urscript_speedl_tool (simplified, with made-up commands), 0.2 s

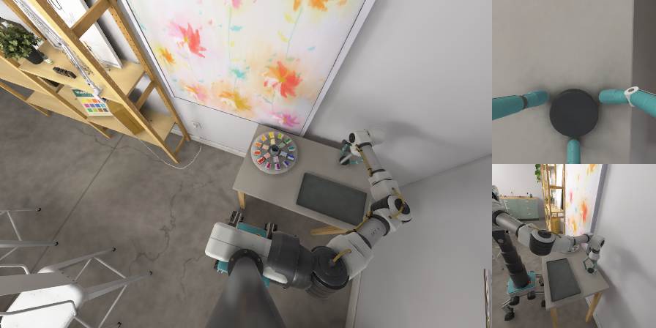R 584 1114 455, 0 100 0, 81 0 59, 65, tips 0 -39 199, 34 19 199, -34 19 199. Base. Camera 1128, -1 93 36, 100 1 0

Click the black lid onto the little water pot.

speedl(in_tool([0.000, 0.000, 0.000, 0.00, 0.00, 0.00]), a=5)
rq_move(185)
set_thumb([0.000, 0.054, 0.000])
set_index([-0.044, -0.025, 0.000])
set_middle([0.044, -0.025, 0.000])
set_base([0.000, 0.000, 0.00])
